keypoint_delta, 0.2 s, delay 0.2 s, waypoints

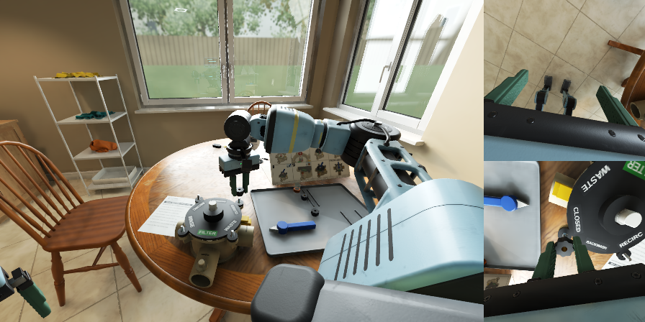R -7 347 481, 0 100 0, -90 0 -44, 28. L -350 342 108, 0 100 0, 56 0 83, 110. Base. Head -56 27. Camera 1270, 0 45 89, 100 0 0

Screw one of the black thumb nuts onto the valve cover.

R500514500475500488525500512 L500500500 B499500500 E500499
